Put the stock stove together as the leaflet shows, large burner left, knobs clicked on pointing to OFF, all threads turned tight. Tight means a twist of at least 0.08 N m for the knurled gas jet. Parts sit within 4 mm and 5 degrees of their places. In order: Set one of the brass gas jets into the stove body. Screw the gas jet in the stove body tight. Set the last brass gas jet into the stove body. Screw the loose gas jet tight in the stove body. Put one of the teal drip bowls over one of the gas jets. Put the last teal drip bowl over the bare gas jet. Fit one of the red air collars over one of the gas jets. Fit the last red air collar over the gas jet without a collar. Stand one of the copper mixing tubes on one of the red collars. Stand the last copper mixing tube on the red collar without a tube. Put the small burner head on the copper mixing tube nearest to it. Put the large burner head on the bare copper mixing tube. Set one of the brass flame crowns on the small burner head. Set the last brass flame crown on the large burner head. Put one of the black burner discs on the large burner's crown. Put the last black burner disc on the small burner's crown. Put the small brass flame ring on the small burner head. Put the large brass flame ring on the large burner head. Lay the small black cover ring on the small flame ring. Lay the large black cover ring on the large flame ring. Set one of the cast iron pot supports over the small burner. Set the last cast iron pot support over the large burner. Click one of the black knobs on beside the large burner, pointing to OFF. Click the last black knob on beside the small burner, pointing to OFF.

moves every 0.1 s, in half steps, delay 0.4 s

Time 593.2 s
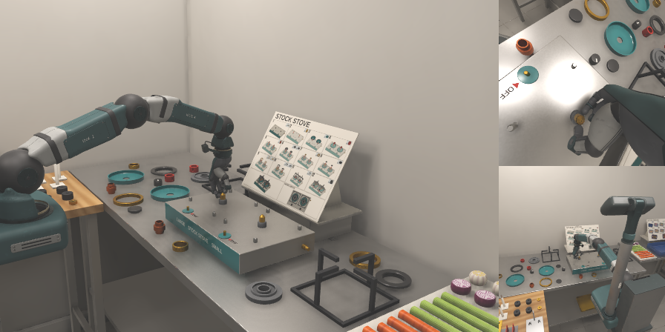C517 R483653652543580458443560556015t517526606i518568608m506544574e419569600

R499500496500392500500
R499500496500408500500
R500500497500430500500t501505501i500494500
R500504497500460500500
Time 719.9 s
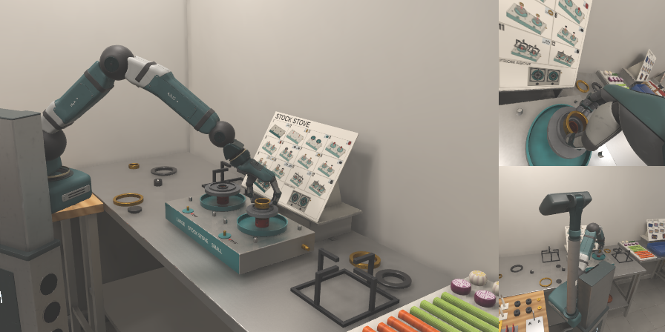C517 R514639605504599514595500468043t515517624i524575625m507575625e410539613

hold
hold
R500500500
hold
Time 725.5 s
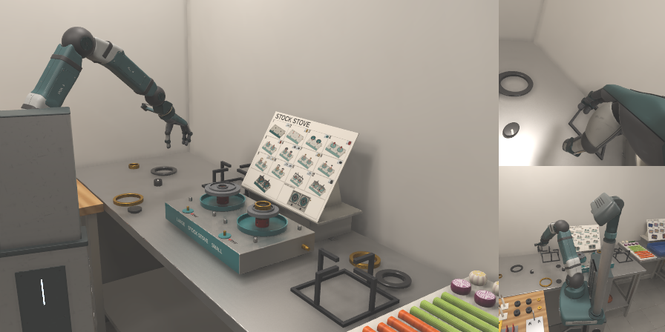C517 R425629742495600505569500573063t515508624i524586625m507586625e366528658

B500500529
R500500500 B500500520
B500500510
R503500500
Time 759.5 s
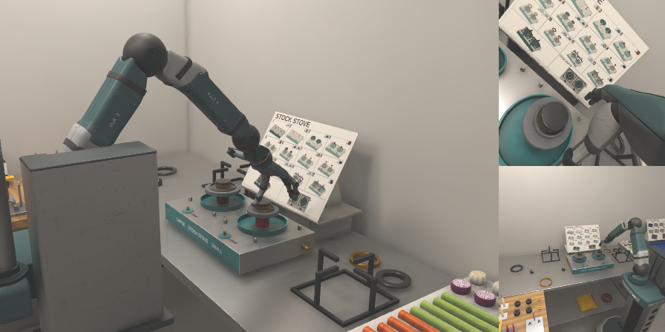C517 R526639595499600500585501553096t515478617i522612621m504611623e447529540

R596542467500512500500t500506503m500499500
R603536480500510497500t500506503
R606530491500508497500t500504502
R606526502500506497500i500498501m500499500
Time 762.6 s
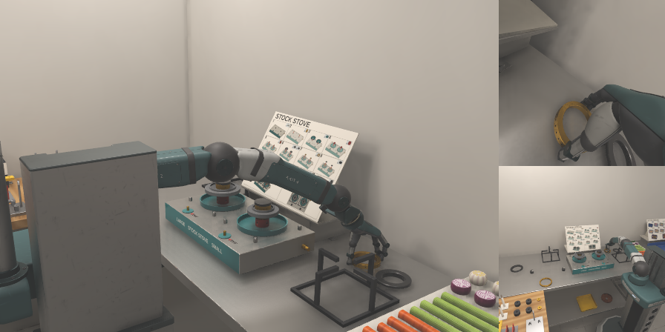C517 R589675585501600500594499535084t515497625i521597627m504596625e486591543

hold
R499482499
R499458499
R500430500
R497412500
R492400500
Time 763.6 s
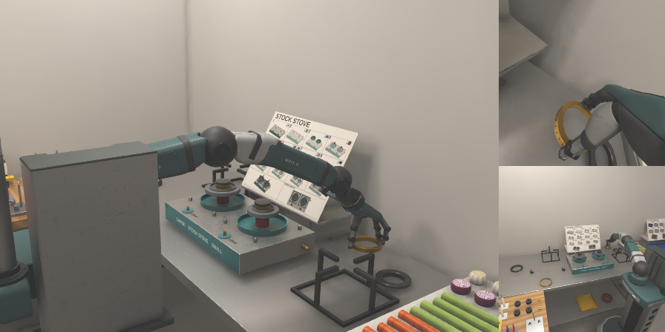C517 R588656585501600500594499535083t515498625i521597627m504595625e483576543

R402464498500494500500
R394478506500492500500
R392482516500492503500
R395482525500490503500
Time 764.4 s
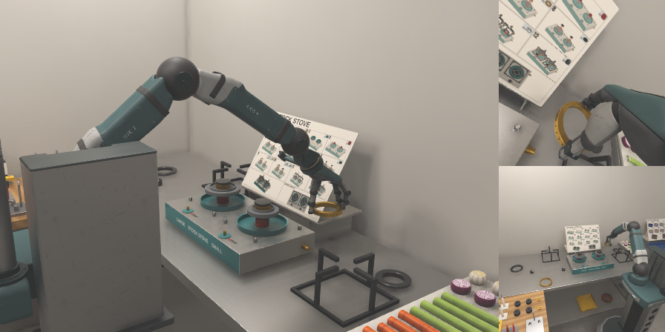C517 R553634587502600501590498543083t515498625i521597627m504595625e459537539

R402482552500484503500
R405492552500482503500
R413504546500484500500
R443522531500490500500
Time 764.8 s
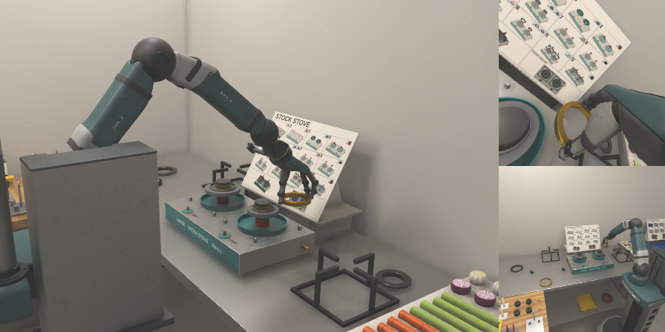C517 R532629596502600500585498553083t515498625i521597627m504595625e446528539

R474534517
R491526508500498503500
hold
hold
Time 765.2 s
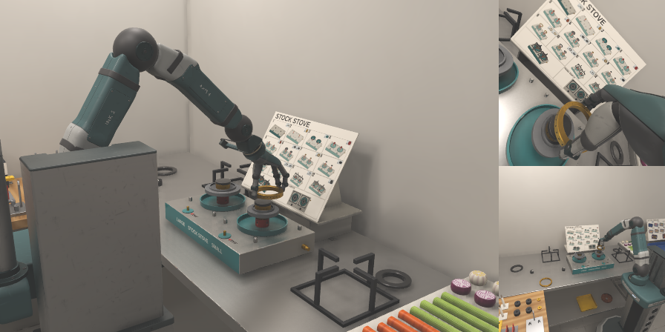C517 R515630604502600501578498562083t515498625i521597627m504595625e439524540

hold
R501508501501500499500
R500518500
R499520501
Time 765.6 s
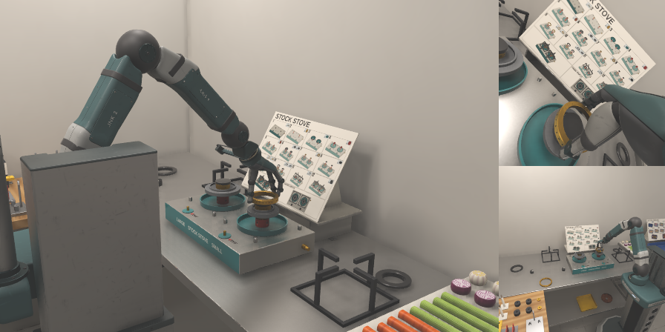C517 R514634605501600501578499563083t515498625i521597627m504595625e440526541

R500520500
R500518500
R499514499
R500510500
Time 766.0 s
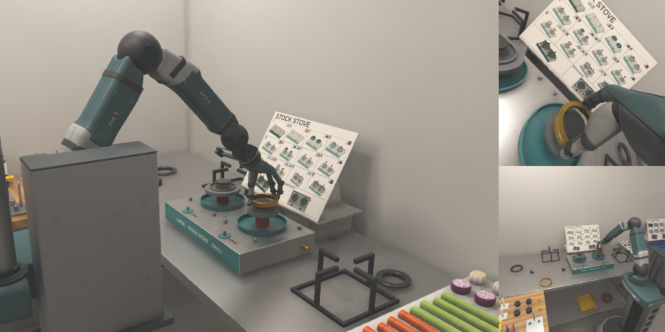C517 R514637605502600501578498563083t515498625i521597627m504595625e441527542

R500508500
hold
hold
hold
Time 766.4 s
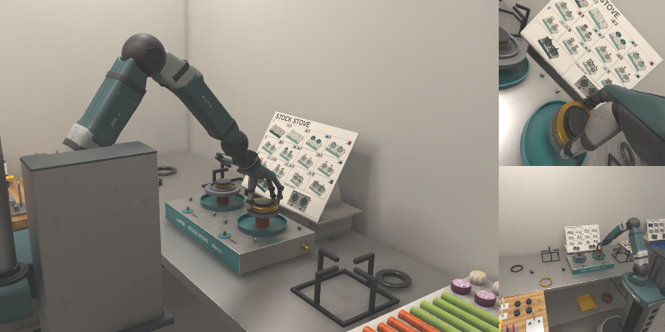C517 R514640605502600501578498563083t515498625i521597627m504595625e443528544

hold
R497500500
hold
Rt500519501i499490502m501490500
R500500500t500506501i500497501m500497500
Rt500499500i500501500m500501500
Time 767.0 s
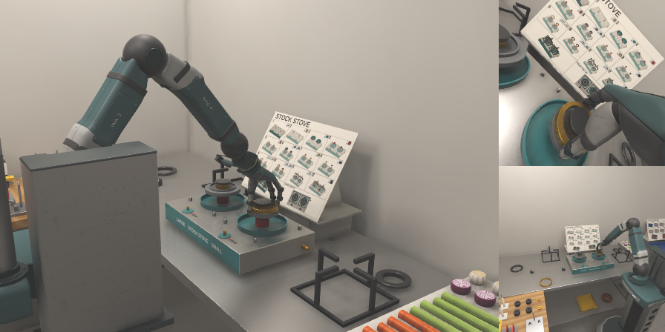C517 R514641605502600501578498563083t515498625i521597627m504595625e443528544

Rt500497500i500502499m500503500
Rt500497500i500504499m500505500
hold
Rm500502500
Ri500501500
Ri500498501m500502500
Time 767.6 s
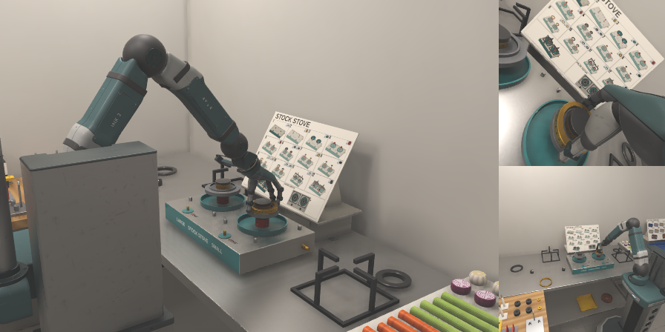C517 R514641605502600501578498563090t515493625i521599626m504598626e443528544

Rt500498500i500501500m500504500
Rt500497499
Ri500503499
hold
R500496500t500495498i500506497m500505498
R500478500t500486493i500513493m500512494
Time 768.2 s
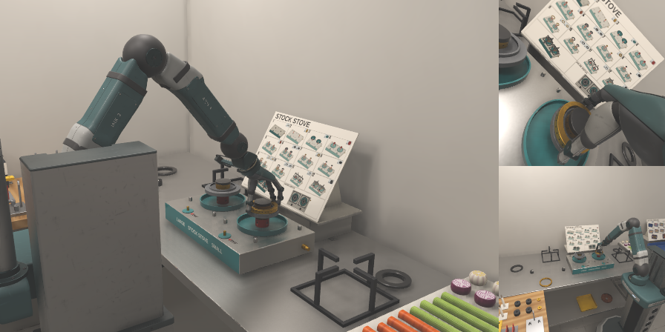C517 R514641605502600501578498563095t515492624i521600626m504603626e443528544

R496454501i500513493
R479436515501494499500t500491495
R459434532499488499500
R437454550499482499500t502499500
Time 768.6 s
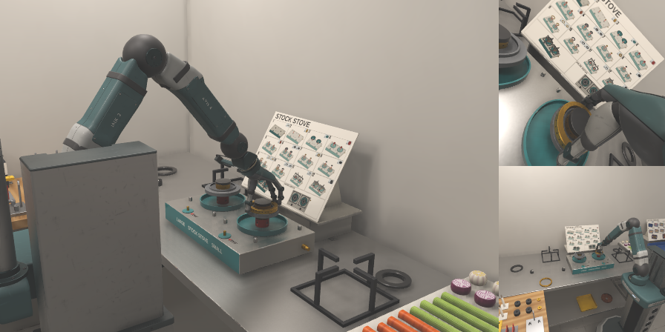C517 R514640605502600501578498563096t515489623i521605624m504607625e442527543

R422478563499478499500
R412496570497476500500t501500500
R409504573499476501500t499500499
R409508573500474500500
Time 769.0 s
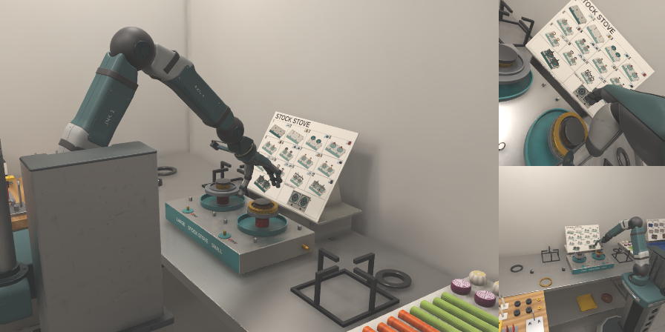C517 R508628610503600501574497567096t515477617i521616618m504616620e434523540

R409510573499474499500t499500500
R408510571500474500500
R406510573500476500500
R406510573500476500500
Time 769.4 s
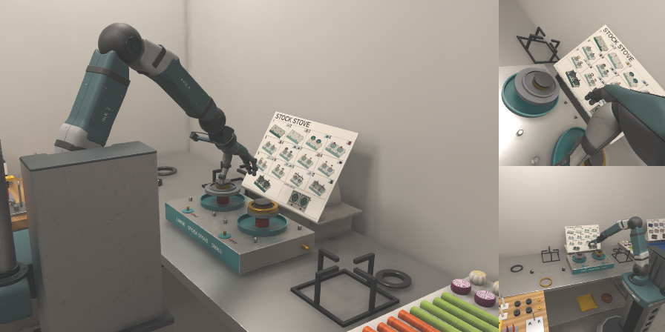C517 R490627624503600501560498580096t516478617i521616618m504616620e429522544

R408510571501476499500
R408510571501476499500
R408510571500476500500
R406510573500478500500
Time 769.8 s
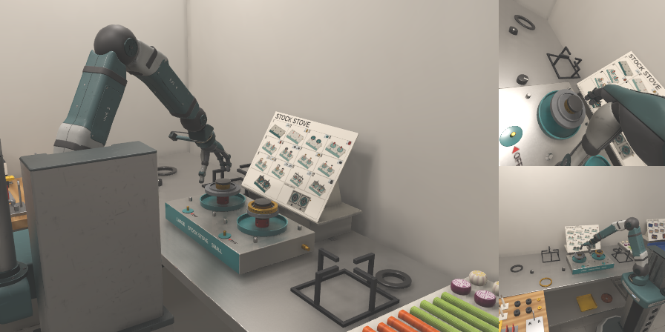C517 R471629639504600500544498590096t515478618i521616618m504616620e425524551

R408510571500478500500
R406510570501478499500
R406510570501480499500
R408508569501480499500
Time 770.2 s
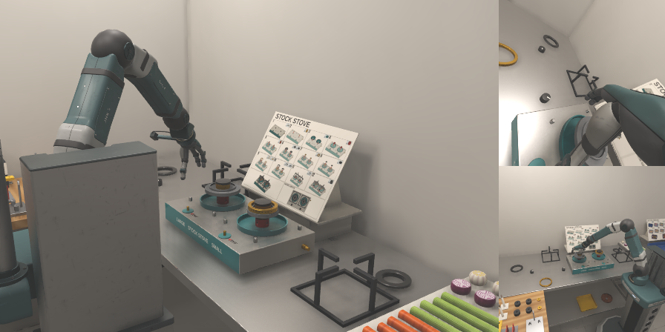C517 R452631654505600501527498596096t515478618i521616618m504616620e420528559

R409508570501480499500
R409510570500482500500
R409510570500482500500
R409512567501482499500
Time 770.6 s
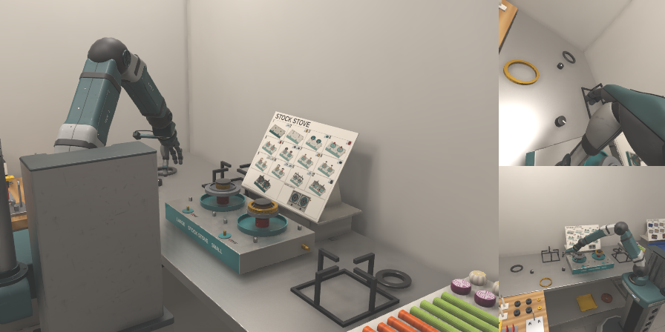C517 R432633670506600501511498599096t515478618i521616618m504616620e415533568

R409514567501484499500
R413526566501484499500
R419542563501486499500
R432562553503488500500
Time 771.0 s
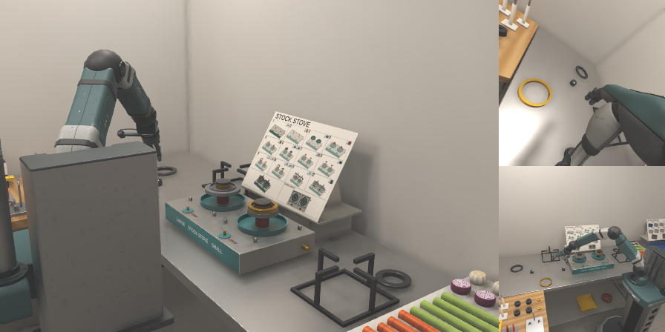C517 R413635685507600502497499600096t515478618i521616618m504616620e409543578

R446582542503492500500
R464594527503494500500
R479598515
R493582507
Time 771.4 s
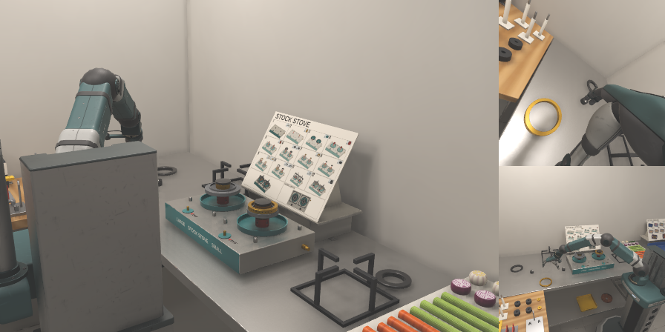C517 R395642699508600502485499599096t515478618i521616618m504616620e402558589

R499558501
R500530500
R500510500500500500500
hold
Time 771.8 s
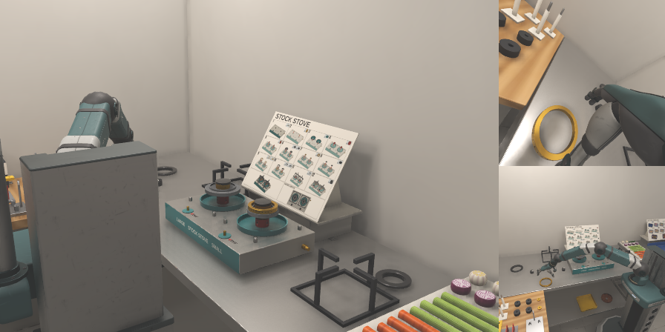C517 R388662704508600503481498598096t515478618i521616618m504616620e399573595

hold
R501514499
R501530499t500503502i500496503m501497502
R501536501t500505502i500497502m501498501
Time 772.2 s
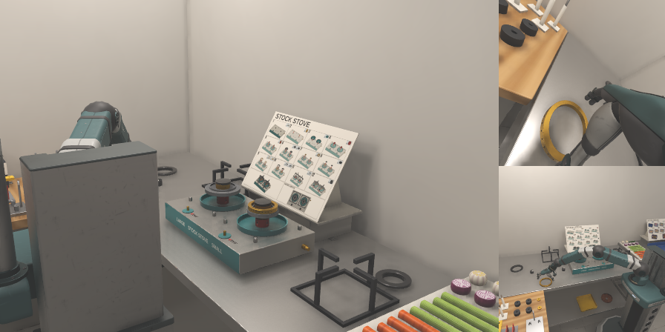C517 R388668704508600503481498598096t515478618i521616618m504616620e399576596

R501530501t500503502i500497502m500498502
R500518500t500506502i500495502m500498501
R500508500t500500499i500499500m500499500
Rt500499499
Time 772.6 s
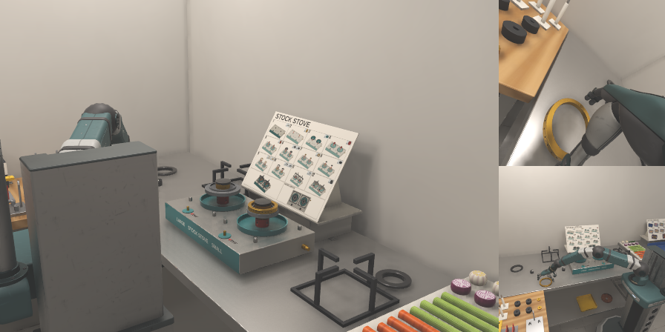C517 R388672704508600503482498598096t515479618i521615619m504615620e399579597

Ri500502499
Rt500500501i500501500m500501500
R500500500t500504501i500497501m500499500
Rt500502501i500498501m500498501
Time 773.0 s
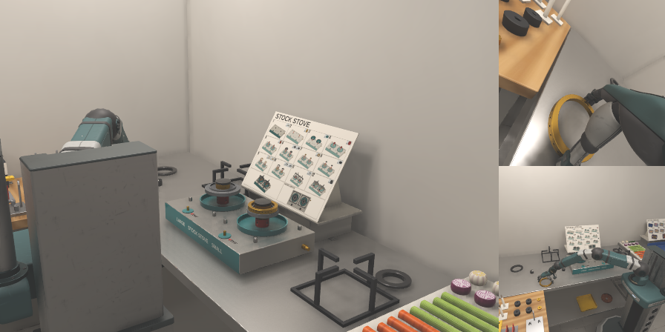C517 R388676704508600503482498598096t515483620i521612621m504613621e399581597

Rt500507502i500495502m500497501
Rt500514504i500491503m500495501
Rt500521505i500486504m500494501
Rt500520504m500495501
R500502500t501520504i499487504m500496501
Rt501521504i499486504m500495501
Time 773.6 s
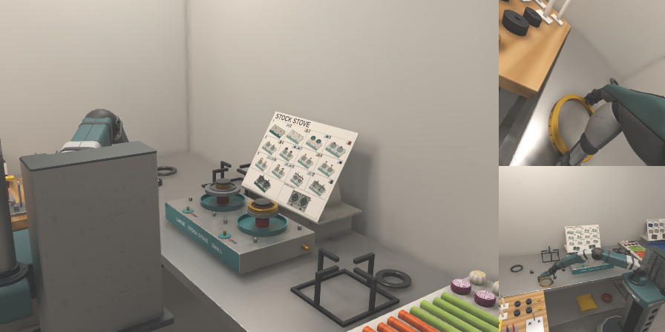C517 R388676704508600503482498598096t515484620i521611621m504611622e399581597

hold
Ri499485504m500494502
hold
hold
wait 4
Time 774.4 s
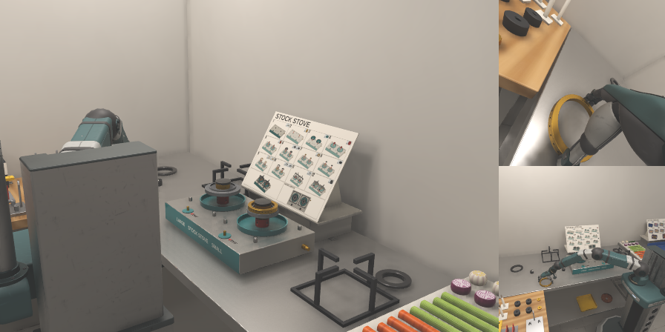C517 R388675704508600503481499598096t515487622i522610622m504609623e399581597

R500482500
R500458500
R503432500
R509416494
R526412486500504500500
R544414476500508500500
R561426465500510500500t499518503i499483505
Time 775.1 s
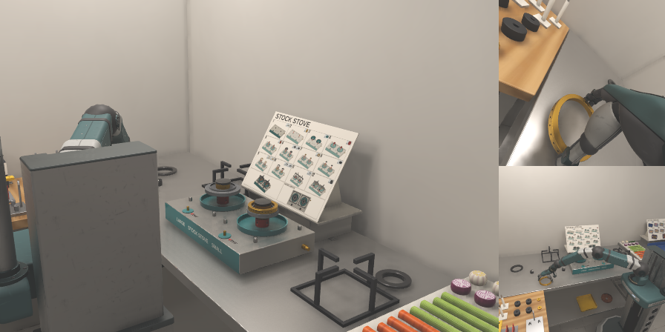C517 R389668704508600503482498598096t516488622i522610621m504609623e399575596

R574440458500512500500
R584456454500514500500
R589468451497514500500
R591474450497514500500
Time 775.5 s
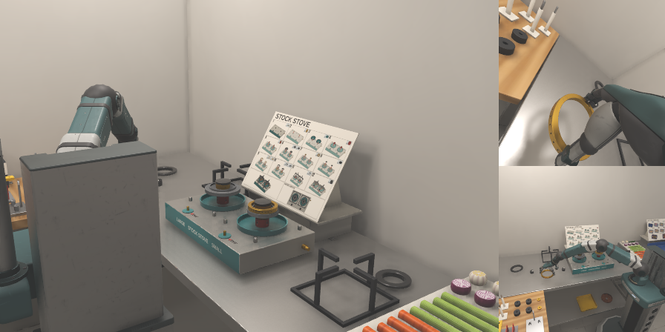C517 R397650699508600504486497599096t516488623i522611621m504610623e403559590

R591474450499514499500
R591474450500516500500
R592476451500516500500t498518503i499482505m501492501
R594476450499516499500
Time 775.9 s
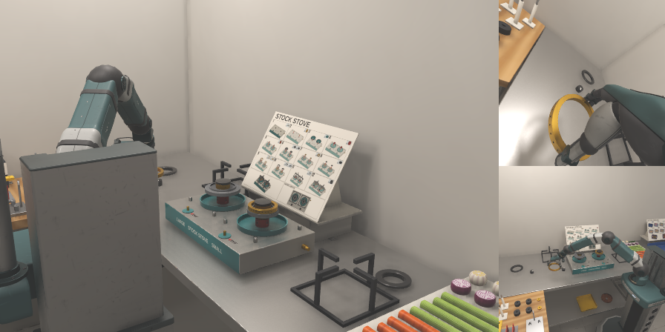C517 R416642688508600503497498600096t516488623i522611621m504610623e411547582

R594476450497516500500
R594474450499518501500
R594474450500518500500
R592476448500518500500
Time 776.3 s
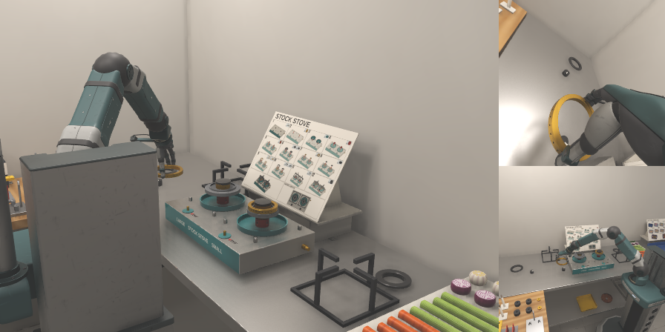C517 R435637678508600502509497600096t515487622i522611621m504609623e417539574

R592476448499518499500
R594478450499518499500
R594482450499518499500
R591492450500518500500
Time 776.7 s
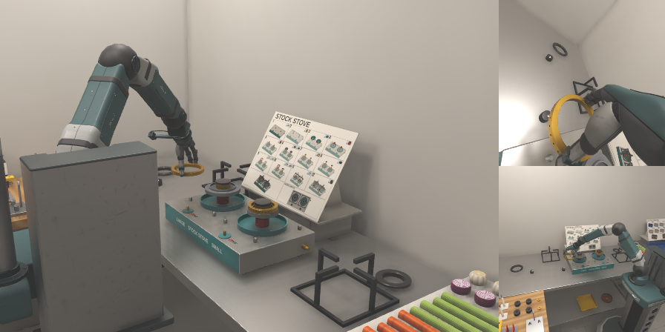C517 R455632667508600501523498597096t515487622i522610622m505609623e424534566

R581504454500516500500
R553520471499510499500t500518503i498482504
R524532487
R507524496
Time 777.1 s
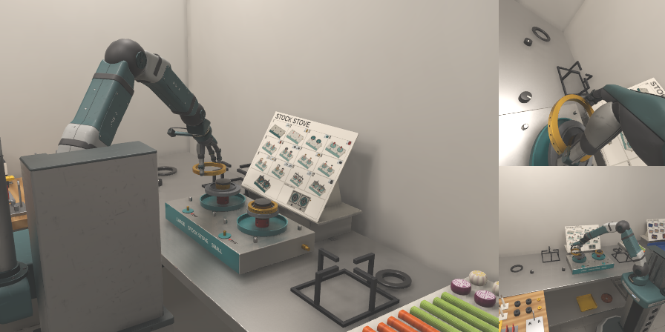C517 R474629656508600499536498593096t515487622i522610622m505609623e429531561

hold
hold
hold
R500506500499498499500
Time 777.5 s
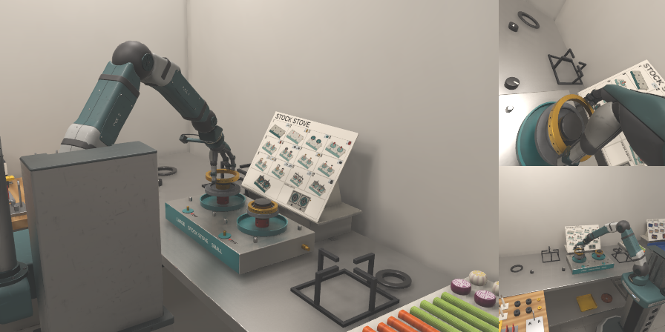C517 R481634652508600498540498592096t515487622i522610621m505609623e433533561

R500516500497498500500
R500520500497498500500
R500518500
R500514500
